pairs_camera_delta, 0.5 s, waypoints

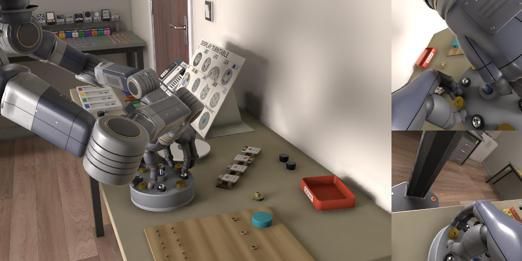R -130 129 1140, 2 93 36, -91 -14 40, 28, tips 15 26 124, 24 68 125, 6 68 125, -10 40 66, -21 40 58. L -46 92 1234, 2 93 36, -85 -17 49, 26, tips 14 -27 124, 24 -69 125, 6 -67 125, -10 -42 58, -22 -41 52. Base. Camera 596, -2 -93 -36

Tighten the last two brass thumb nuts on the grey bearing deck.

R: position x=+0 y=+0 z=+0 rotation rx=-0.2 ry=-6.5 rz=-2.5 thumb thumb_x=+0 thumb_y=+0 thumb_z=+0 index index_x=+0 index_y=+0 index_z=+0 middle middle_x=+0 middle_y=+0 middle_z=+0 ring ring_x=+0 ring_y=+0 ring_z=-1 little little_x=+0 little_y=-1 little_z=+1 | L: position x=+1 y=-1 z=+1 rotation rx=+0.1 ry=-7.0 rz=-3.2 grip=+1 thumb thumb_x=+0 thumb_y=+0 thumb_z=+0 index index_x=+0 index_y=+1 index_z=+0 middle middle_x=+0 middle_y=-1 middle_z=+0 ring ring_x=+0 ring_y=+2 ring_z=+7 little little_x=+1 little_y=+3 little_z=+5 | base forward=+0 left=+0 turn_left=+0.0
